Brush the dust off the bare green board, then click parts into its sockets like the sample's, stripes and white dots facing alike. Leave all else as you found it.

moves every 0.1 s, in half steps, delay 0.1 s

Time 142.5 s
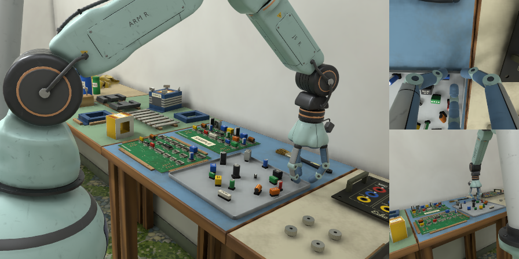C518 R573595453501600501514501401028t500478646i519511647m481511647e509479429

hold
R502496502i499500499
R502492502500498500500t500499500i500501499m499500500
R502484502i502501500
R500480502500496500500
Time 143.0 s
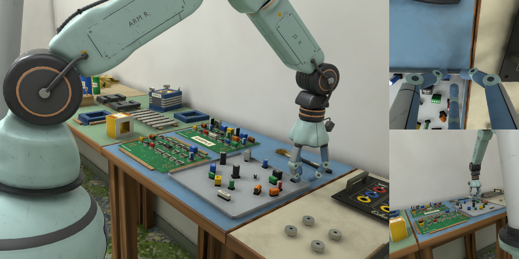C518 R573594453501600501515501401028t500478646i518511646m481511647e509479428

R498484502500486500500
R498494502500476502500
R499498504500472502500
R499500504500470502500
R497500505500470502500
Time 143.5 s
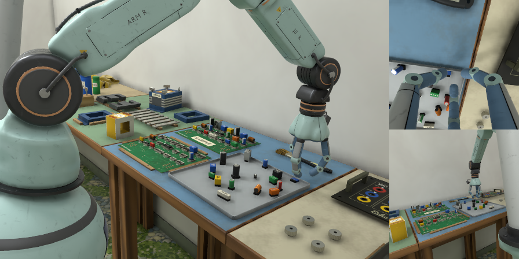C518 R573591454500600501533501406030t500477646i519512646m480511647e508478428

R496500503500470502500
R498500502500468502500
R499500504500468502500
R499500504500470502500
R499500504500470502500
